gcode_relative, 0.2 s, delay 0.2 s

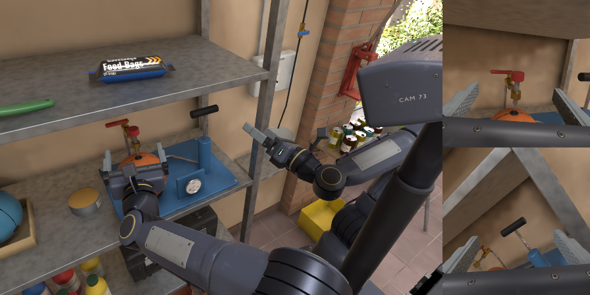R 341 -37 1246, 98 16 13, 20 -83 -52, 110. L 432 277 1232, 96 -26 9, -26 -97 0, 110. Camera -113 394 1650, 66 -45 -60, -54 -84 4

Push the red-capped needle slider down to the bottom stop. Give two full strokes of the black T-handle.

T1 G91 G1 X25.2 Y16.6 Z-2.6 A-7.1 B2.5 C-2.3 S110.0
T2 G91 G1 X0.0 Y0.1 Z0.0
